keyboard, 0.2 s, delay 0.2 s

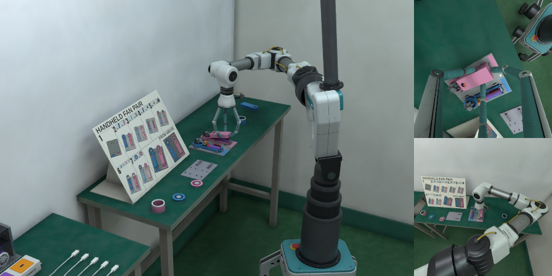R 84 1046 2165, -1 100 0, 3 0 -100, 44, tips 0 -29 199, 24 14 199, -24 14 199. Base. Camera 1097, 0 44 90, 100 0 0

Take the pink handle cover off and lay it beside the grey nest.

> r2 x1
